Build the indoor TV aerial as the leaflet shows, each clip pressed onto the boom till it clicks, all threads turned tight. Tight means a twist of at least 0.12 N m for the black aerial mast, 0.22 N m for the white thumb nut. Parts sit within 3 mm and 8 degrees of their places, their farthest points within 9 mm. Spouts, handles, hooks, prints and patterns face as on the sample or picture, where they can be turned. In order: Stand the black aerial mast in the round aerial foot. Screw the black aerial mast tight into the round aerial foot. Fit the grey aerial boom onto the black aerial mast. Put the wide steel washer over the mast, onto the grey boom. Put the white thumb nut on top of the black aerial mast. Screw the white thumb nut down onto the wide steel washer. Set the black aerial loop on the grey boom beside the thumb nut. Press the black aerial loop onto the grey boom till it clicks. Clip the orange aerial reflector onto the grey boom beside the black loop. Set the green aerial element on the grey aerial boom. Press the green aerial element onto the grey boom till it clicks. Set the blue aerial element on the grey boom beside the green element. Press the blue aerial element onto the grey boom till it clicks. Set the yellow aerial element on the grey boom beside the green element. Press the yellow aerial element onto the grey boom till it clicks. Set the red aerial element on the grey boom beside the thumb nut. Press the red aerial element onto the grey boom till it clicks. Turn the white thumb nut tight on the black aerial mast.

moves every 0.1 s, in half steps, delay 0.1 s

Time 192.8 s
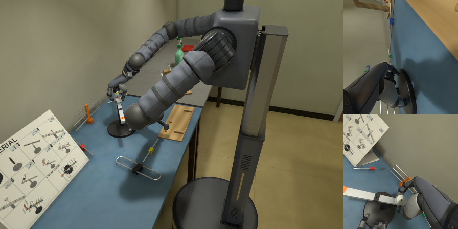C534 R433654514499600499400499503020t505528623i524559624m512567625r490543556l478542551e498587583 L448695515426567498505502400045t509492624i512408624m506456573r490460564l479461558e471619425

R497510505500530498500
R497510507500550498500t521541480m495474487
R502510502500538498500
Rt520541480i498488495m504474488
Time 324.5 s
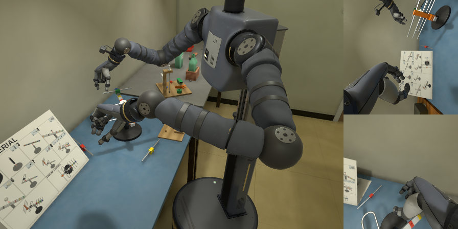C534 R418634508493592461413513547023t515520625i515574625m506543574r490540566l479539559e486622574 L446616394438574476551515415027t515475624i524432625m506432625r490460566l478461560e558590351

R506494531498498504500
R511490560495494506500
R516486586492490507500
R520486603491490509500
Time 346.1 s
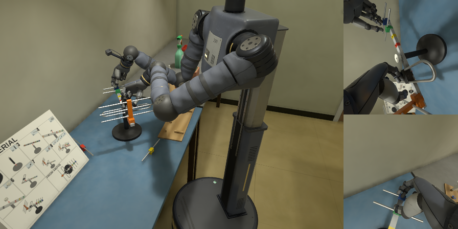C534 R423650548471591471463517591025t515525624i524568625m507564622r490540566l478540559e513646552 L451649489466566433577479440026t515475624i522435624m506432625r490460566l478461560e495613428

R501544498497498492500m500507505 L496530494i502495502
R500544496m499509506 L497530492i503493503
R500538491497500492500m499512508 Li504491503
R500524489498500495500m499514508 L500520491i505490503
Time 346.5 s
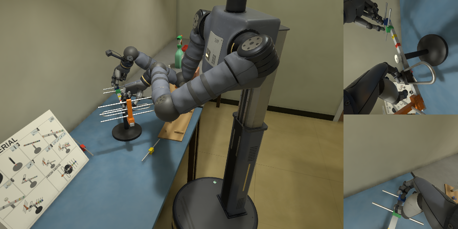C534 R423651549471591471463517591024t515525624i524568625m507560620r490540566l479539560e514646553 L450650490465566434578481440025t515475624i521437624m506432625r490460566l478461560e496613428

R500508489497500497500m499515509 L501510492i506489503
R500494489496500498500m498516509 L503504493i506489503
R501486494499500502500m498516507 L502500495i506489503
R499490506508500506500 L502502496
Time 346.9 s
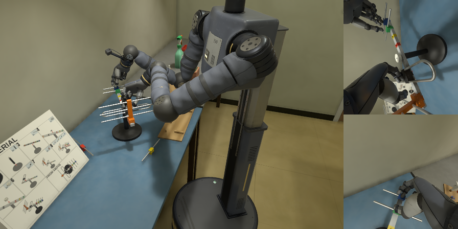C534 R423649547471591471463517591027t515525624i524568625m506568627r490540566l479539560e513646552 L451649489466566433577479440027t515475624i523433625m506432625r490460566l478461560e496614428

R500498520520500509500e518498523 Li505491501
R500508524522500510500m500503500e524500529 Li504491501
R500512520520500509500m501492497e524502524 Li503491501
R500518511513500506500m502490496
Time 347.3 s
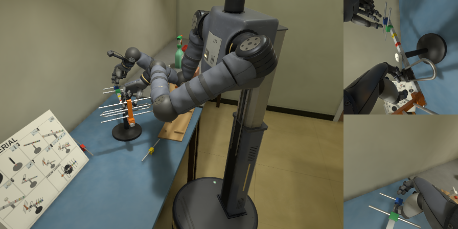C534 R423649551465592483462502592033t515525624i524568625m505578629r490540566l479539560e516646556 L451648489467566433578478441027t515475624i525432626m506432625r490460566l478461560e496613427

R498522504 Li502491501
R499522502m501496498
R500520500t500504500i500497500m500494499
R500512500i500496500m500494500 Li501491501
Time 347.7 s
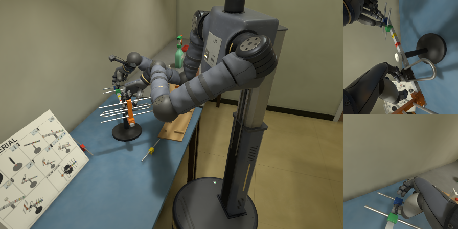C534 R423653552464592487462498592028t515525624i524568625m507569625r490540566l479539560e519646557 L451648489467566433577478441028t515475624i525432626m506432625r490460566l478461560e495613428

R498506499t500505500i500496500m500495500
Rt500504500i500496500m500495500
Rt500504500i500496500m500494500
R499502502t499504500i500496500m500497500
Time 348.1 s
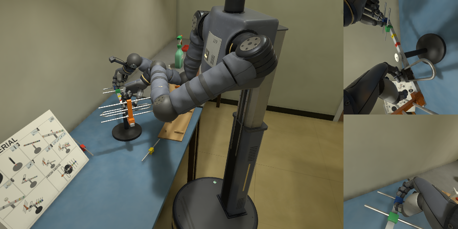C534 R423654552464592487462498593017t516531624i524563625m507562626r490540566l479539560e520647557 L451649489467566433577478441028t515475624i524431626m506432625r490460566l478461560e495613428

Rt499500500i500495500m500500499
Ri500495500
R498502499i500497500 Li502492501
R498500499t501510498i499498499m499495499r500500499l500500499
R498498499t502518495i498494498m499491498r500500497l500500497
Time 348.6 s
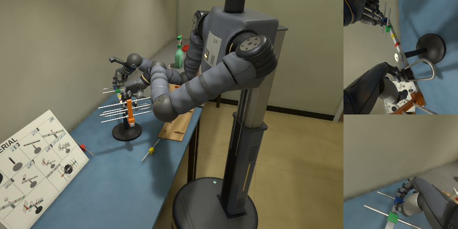C534 R424654552464592487462498593015t515530625i524559626m507562625r490540566l479539560e520647557 L451649489467566433577478441028t515475624i524431625m506432625r490460566l478461560e495613428

Rt502523492i498491496m499489496
Rt502521493r500500497l501500497
R499498502i498489496m500490496r500500497l501501497
hold
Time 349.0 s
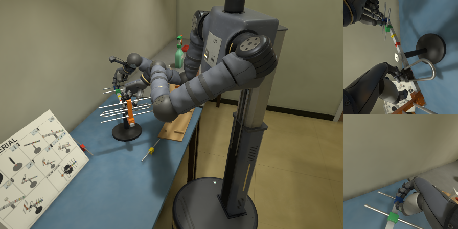C534 R423654552464592487462498592011t515533624i523559625m506559625r490540563l479539557e520647557 L451649489467566433577478441028t515475624i524432625m506432625r490460566l478461560e495613428

Rt503524491i498488496m500489495r500500497l500500498
R497496501t503526490i498488495m499488494r500500497l500500498
R497494501l500500498
Ri498488495r499501497l500501498
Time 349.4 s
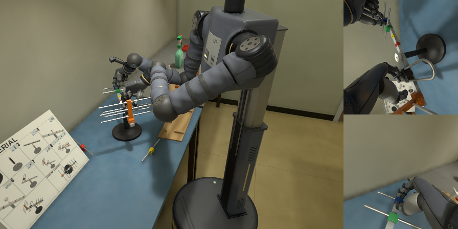C534 R423654552464592487462498592010t515533625i523558625m507559625r491540560l479540554e520647557 L451649489467566433577478441028t515475624i524432625m506432625r490460566l478461560e495613428

Rt504527489
Rl500501499
hold
Rr500501499l500501499
R500494500
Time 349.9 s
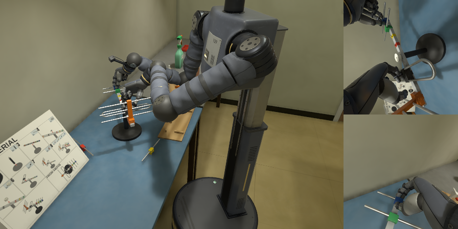C534 R423653552464592487462498592010t515533625i523558625m506559625r490541557l479541552e519647557 L451649489467566433577478441028t515475624i524432625m506432625r490460566l478461560e495613428

hold
hold
R499498502r500502499
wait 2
R500502500t502514496i499494498m500494497r500499500
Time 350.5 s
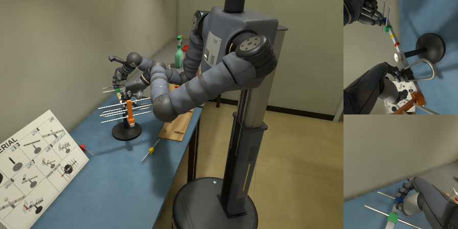C534 R423652552464592487462498592010t515533625i523558625m506559625r490543556l478542551e519647557 L451649489467566433577478441028t515475624i524431625m506432625r490460566l478461560e495613428

R500506500t500499500i500499500m500499500
Rt500498500i500501500m500501500 Li502493501
R501500498t500497500i500502500m500502500 L501502498
R502482496t500497500i500503500m500503500 L499486497i502494501
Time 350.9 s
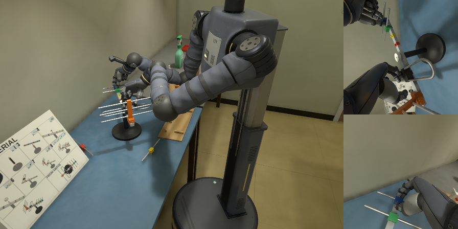C534 R423653553464592487462498593014t515531625i523560626m506561626r490542556l478542551e519647557 L451649489467566433577478440028t515475624i524430625m506432625r490460566l478461560e495613428

R502462501t500493500i500507500m500507500r500499502l500499501 L499464497501500498500i502495501
R510450517507502503500t500495500i500507500m500507499r500499504l501497503 L500438496504498500500i500502500e481468494
R523448541517504506500m500505500l500498505 L501420492507496499500i498506499e469442486
R539456566523504508500i500502500m500501500r500499506 L501408478510494498500i498506499e462420472
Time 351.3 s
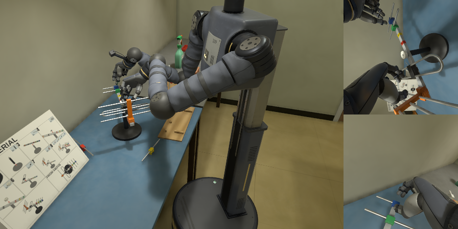C534 R425645555462592491463494593027t514526625i523567626m506568625r490541559l479540553e517646558 L451639488468568434578479441030t515475624i525426626m506432625r490460566l478461560e493610427

R549468581526506510500l500500502 L501404463514494498500i499504499e466410450
R556480586530506511500r500500504l500501503e573488568 L504420436514494498500e484432427
R559490588531506509500r500500502e586484567 L508444414514492498500i500501500e500448406
R561498589531508509500r500500502e596478560 L513482398514492498500e521476393
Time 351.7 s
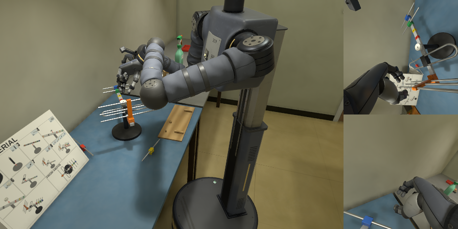C534 R435639574456589511468473591028t514525625i523568626m506568625r490540564l478540557e528644570 L452622478472574440580483442028t515475624i524432625m506432625r490460566l478461560e487594416

R559502588530508511500r500500502l501500501 L514510396514492498500e540506391
R559506588530506511500l501499502 L518536401512492497500e555526391
R557508587530506511500l500499501 L521552409512492497500e565534404
R554506581528506510500l500499501 L524568421514494498500e573538415
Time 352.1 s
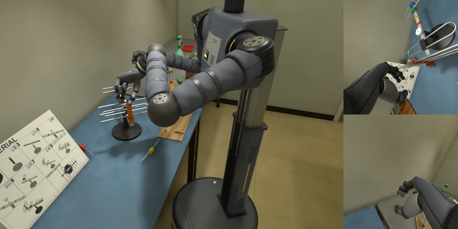C534 R448639594450580532475451584028t514525625i523568626m506568625r490540566l479539559e549638581 L455625457476581446583488445028t515475624i524432625m506432625r490460566l478461560e495593393

R547506571523506508500 L528578433514494498500
R536506556517504506500 L533586451514492498500e577550447
R526504540512502503500 L536594468513492499500
R514502524 L540596494513494499500
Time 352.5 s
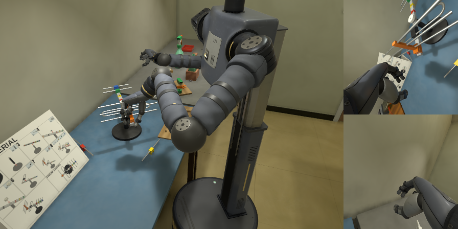C534 R457640608447572545481438576028t514525625i523568626m506568625r490540566l478539560e565631585 L462643444480587454585492449028t515475624i524432625m506432625r490460566l478461560e511602377

R505502509502502501500 L543592517514494498500
L541586540514494498500
L538580557514494498500e514556537
L533574568512492497500e505554548
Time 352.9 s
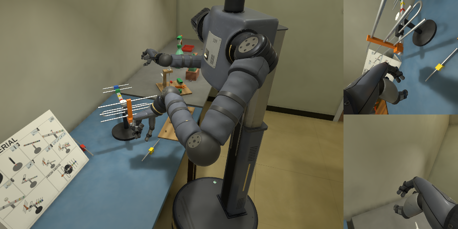C534 R458640610447570547482436575028t514525625i523568626m506568625r490540566l478539560e568630585 L471662450483591463588496452028t515475624i524432625m506432625r490460566l478461560e522614377

L529566572512492499500e504554554
L521558571512494499500e505548553
R500500500 L514552561512496499500e506538546
L506542546e503528538
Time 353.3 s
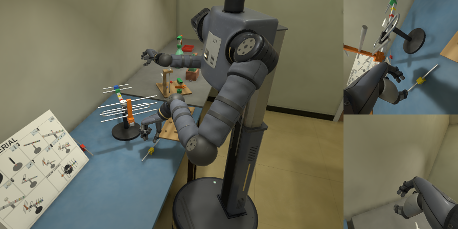C534 R458640610447571547482436575028t514525625i523568626m506568625r490540566l478539560e567630585 L476676465487595470590499456028t515475624i524432625m506432625r490460566l478461560e523625388

L500534529e500518529
L498520514e500510515
Le500502504
hold
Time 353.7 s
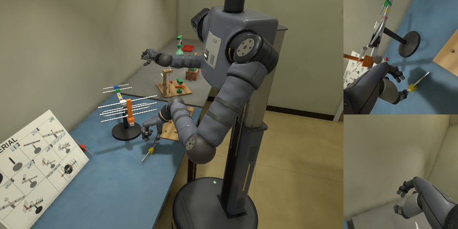C534 R458640610447571547482436575028t514525625i523568626m506568625r490540566l478539560e567630585 L477682471487595472590500457028t515475624i524432625m506432625r490460566l478461560e523630394

hold
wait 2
L499520497
L499540493
L498546490
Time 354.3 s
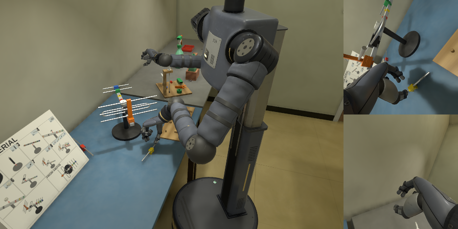C534 R458640610447571547482436575028t514525625i523568626m506568625r490540566l478539560e567630585 L477684470487595472590500457028t515475624i524432625m506432625r490460566l478461560e523630394

L497540492t500496500i500504500m500504500
L498534495t500495500i500505500m500505500
L499526497i500505500e502504501
L500514500t500496500i500505500m500505500e499500502
